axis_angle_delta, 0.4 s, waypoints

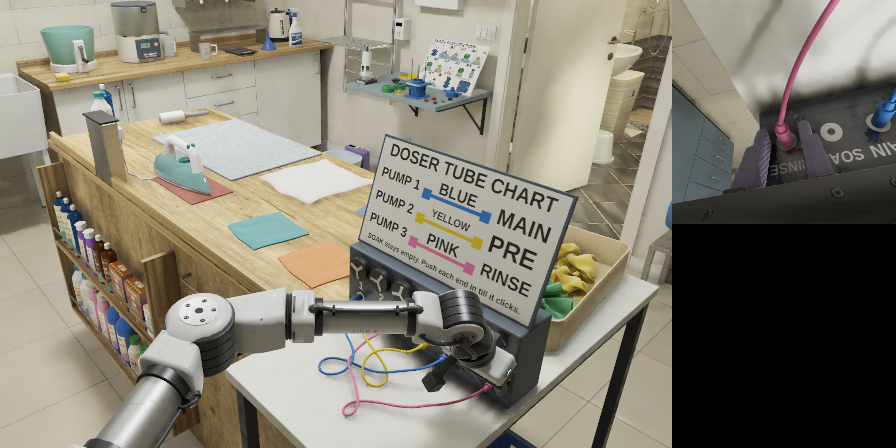R 912 254 57, 48 19 -85, -37 93 0, 30. Camera 411 -353 736, 30 84 -45, 94 -34 0

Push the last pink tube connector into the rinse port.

position: -2.1 -0.5 3.1; rotation: 0.20 -0.97 0.11 0.8
